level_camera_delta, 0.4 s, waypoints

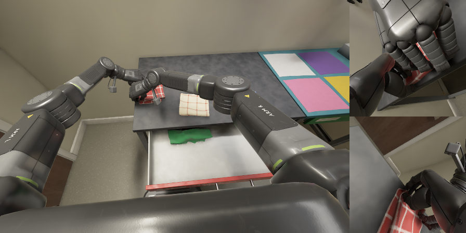R -190 556 479, -10 93 35, -98 -4 -19, 2, tips 16 43 121, 21 60 124, 4 61 124, -12 57 122, -28 59 109. L -205 556 578, 3 94 34, -98 9 -17, 21, tips 15 -24 125, 20 -58 123, 4 -61 123, -12 -60 122, -28 -62 110. Base. Head -5 56. Camera 1412, 0 84 55, 100 0 0

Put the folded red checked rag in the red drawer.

R505503500500500499498t500506498i500494498m500496499r500499500l500500500 L511502501500501499485t501476494i500503500m500501500r500501500l500501500 B500500500 E501500
